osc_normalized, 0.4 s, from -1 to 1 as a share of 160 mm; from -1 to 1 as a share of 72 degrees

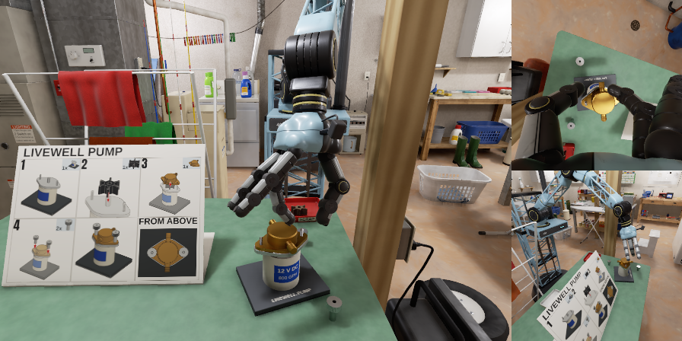R 951 73 1066, 37 2 -93, 39 -91 13, 40, tips 0 -34 175, 30 122 160, 0 30 177, -30 123 158. Base. Camera 1400 73 1316, -92 -18 -36, -19 98 -1

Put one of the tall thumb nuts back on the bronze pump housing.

[0.138, 0.178, -0.001, -0.055, 0.125, 0.251, 0.51, 0.000, 0.008, -0.003, 0.000, -0.014, 0.011, 0.000, -0.002, 0.005, 0.000, 0.005, -0.006, 0.000, 0.000, 0.000]
